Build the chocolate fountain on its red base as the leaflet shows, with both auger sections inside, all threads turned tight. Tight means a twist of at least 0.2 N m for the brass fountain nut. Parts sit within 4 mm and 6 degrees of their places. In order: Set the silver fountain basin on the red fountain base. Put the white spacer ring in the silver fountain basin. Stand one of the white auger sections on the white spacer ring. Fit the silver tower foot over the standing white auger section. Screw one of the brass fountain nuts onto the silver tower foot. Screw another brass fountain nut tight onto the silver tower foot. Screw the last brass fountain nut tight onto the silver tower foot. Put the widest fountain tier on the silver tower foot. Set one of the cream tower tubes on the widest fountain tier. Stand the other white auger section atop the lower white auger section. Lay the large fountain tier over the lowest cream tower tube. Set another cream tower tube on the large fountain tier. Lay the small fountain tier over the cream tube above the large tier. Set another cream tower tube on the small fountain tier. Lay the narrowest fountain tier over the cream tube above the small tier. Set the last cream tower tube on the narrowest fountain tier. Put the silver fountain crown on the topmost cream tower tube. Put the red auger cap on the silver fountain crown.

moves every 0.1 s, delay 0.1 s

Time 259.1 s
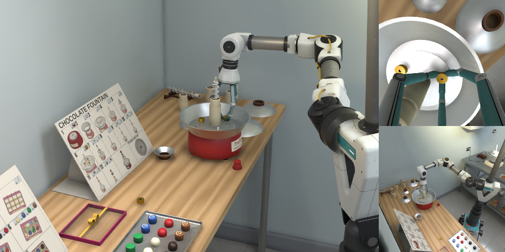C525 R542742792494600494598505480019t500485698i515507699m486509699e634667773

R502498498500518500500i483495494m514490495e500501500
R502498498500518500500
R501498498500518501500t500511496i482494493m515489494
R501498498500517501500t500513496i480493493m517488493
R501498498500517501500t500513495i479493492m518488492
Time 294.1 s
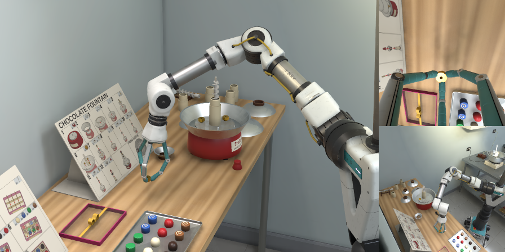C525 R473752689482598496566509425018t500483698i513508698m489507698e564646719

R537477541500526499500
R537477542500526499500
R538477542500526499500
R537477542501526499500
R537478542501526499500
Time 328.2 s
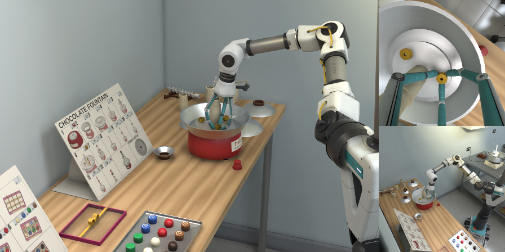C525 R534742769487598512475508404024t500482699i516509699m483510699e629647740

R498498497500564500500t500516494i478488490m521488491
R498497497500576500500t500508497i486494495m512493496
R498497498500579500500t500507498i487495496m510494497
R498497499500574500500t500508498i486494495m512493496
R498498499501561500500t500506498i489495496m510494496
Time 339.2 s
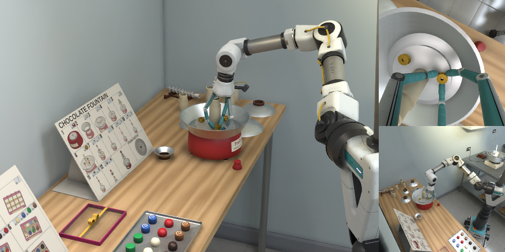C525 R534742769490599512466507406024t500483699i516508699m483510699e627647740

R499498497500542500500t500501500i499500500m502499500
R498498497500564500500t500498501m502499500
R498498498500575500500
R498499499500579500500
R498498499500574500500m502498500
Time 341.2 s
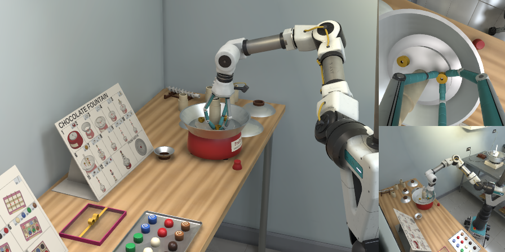C525 R534742769493599513445507417020t500485698i515508699m486510699e624645739

R498499499500574500500t500505498i492495497m508493497
R498499499501561500500t500505498i493496497m507495497
R500498499501528500500t500501499i496499499m504497498
R502498499501492500500t500497500i500502500m499499499
R504498499500458501500t500495501i502504501m496501501
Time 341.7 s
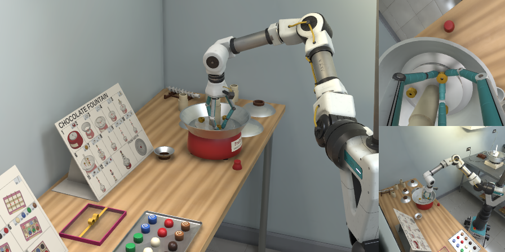C525 R534742769507599514401508489020t500484699i515506699m486509699e611638734

R505498499500436501500i503504501m496501501
R505498500500424501500i502503501
R504499500500421500500i501501500
R503499500501426500500e531534518
R502499500501439500500t500503500i497498500m503499500
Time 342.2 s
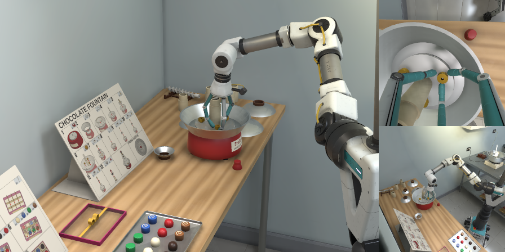C525 R534742769494599514435507425029t500479700i518511700m482510700e623644738

R501499499501472500500t500504499i495497498m505497498
R501499498500508500500t500510497i487492496m513493496
R499499497500542500500t500502499i497498499m504498499
R499498497500564500500t500505498i491495497m510495497
R499498498500576500500t500506499i490496497m509494497e461479490
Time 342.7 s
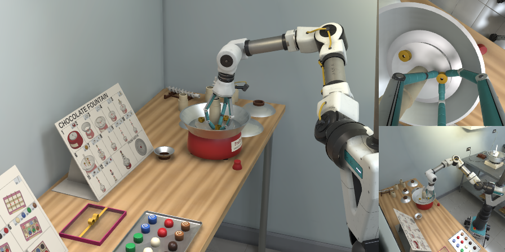C525 R534742769491599513453507412021t500484698i515507699m485509699e625645739

R498498498500578500500t500507498i489497496m510493496
R498498499500567500500t500507498i488496496m511491496
R499498499500552500500
R500498499500532500500t500505499i490497497m508492497
Rt500503499i492499498m505494498
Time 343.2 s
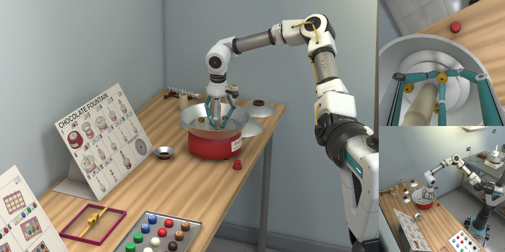C525 R534742769504599515403508475020t500485698i515507699m486509699e614639735

hold
Rt500503499i493500498m505495498
Rm505496498
hold
R501498500501499500500t500502500i495499499m504497499
R501498500501491500500t500501500i498499500m501499500
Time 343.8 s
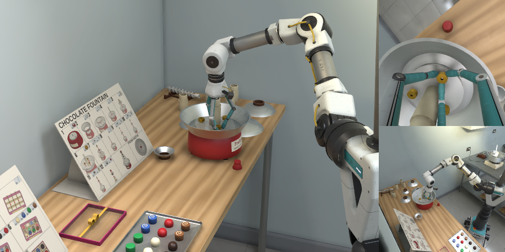C525 R534742769506599514401508489021t500484698i514508699m485508699e612638735

R502498499500479500500t500499500i501500500m499500500
R503499499500459501500t500499500m499501500
R504499499500440501500t500498500i501501500m498501500
R505499500500427500500i501500500
R505499500501422500500
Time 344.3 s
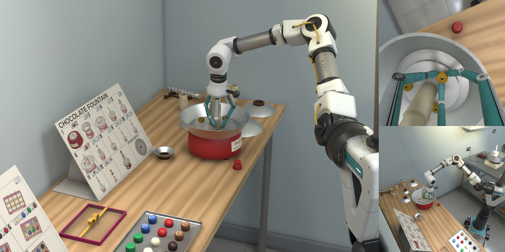C525 R534742769501599515410507457024t500483699i517510699m483509699e617640736

R504499500501427500500m500501500e531533516
R503499500501439500500t500501501i498499500m502500500
R502499499500472500500t500503499i494497498m507497498
R500499498500508500500t500510497i486492495m516492495
R499498497500542500500t500515494i480489492m522488491
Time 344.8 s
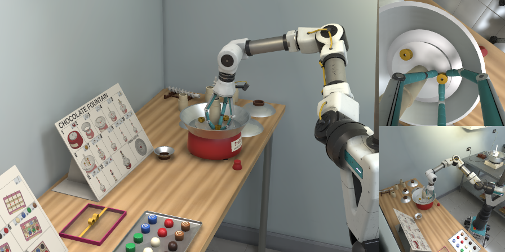C525 R534742769489599511475507403023t500483699i515508699m483509699e629650741

R498498497500564500500t500508497i486493495m515491494
R498498498500576500500t500503499i491498498m509494497e462479490
R498497499500579500500t500503499
R498498499500574500500t500505499i488498497m511492496
R499498500501561500500t500504499i490498497m508494497
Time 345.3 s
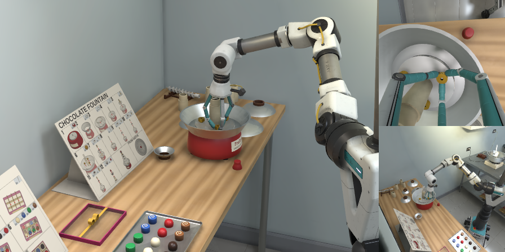C525 R534742769501599515411508455020t500485698i515506699m485509699e616640736

R500498500501528500500t500501500i497499499m503498499
R502498500501492500500t500499500i501500500m499500500
R503498500500458501500t500499500m499501500
R505498499500436501500t500499500i500501500m498501500
R505499499500425500500e538529517
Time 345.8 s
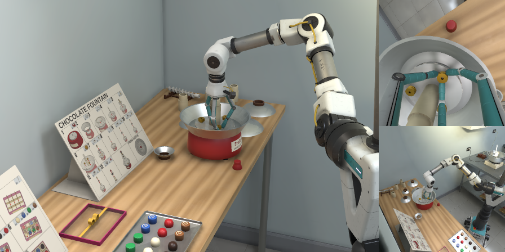C525 R534742769504599515404508474023t500484698i517507699m485509699e614639735

R504499499501421500500
R503499500501426500500
R503499500501439500500t500499501i500502500m502499500
R502499499500472500500t500501500i495499499m504497499
R500499498500508500500t500507498i488494496m511493496
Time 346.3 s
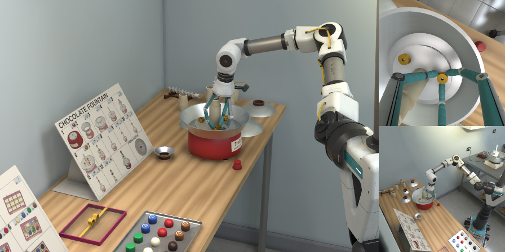C525 R534742769490599512466507406024t500483699i517508699m483510699e628649741

R499498498500542500500t500514495i481489492m519489492
R498498497500564500500t500508498i488494496m513493496e469481492
R498498498500575500500i488497496m510493496
R498498498500578500500t500505499i488499497m508492497
R498498499500567500500t500506498i487498497m509491497
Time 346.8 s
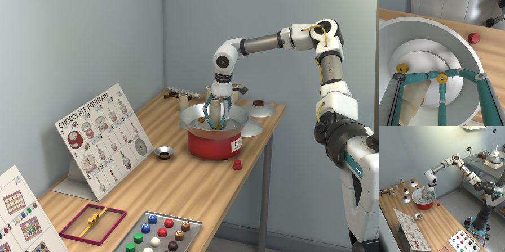C525 R534742769496599514429507429019t500485698i515506698m486510698e622644738

R499498500501552500500
R500498500501532500500i487498496m509490496
Rt500505498i488499496m507492496
Rt500504499i489500497m506492497
Ri490501498m505493498
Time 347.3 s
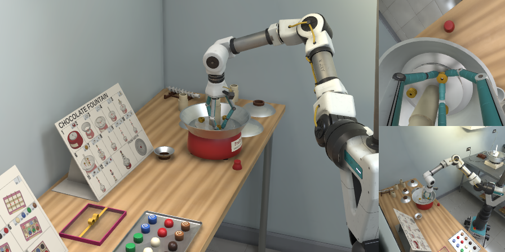C525 R534742769506599514401508488019t500485698i514506699m486509699e612639735

Rt500505498i489500497m507492497
R501498500500500501500i489499497
hold
Ri488498497m508493497
R501498500500497500500t500505499i490498497m507494497
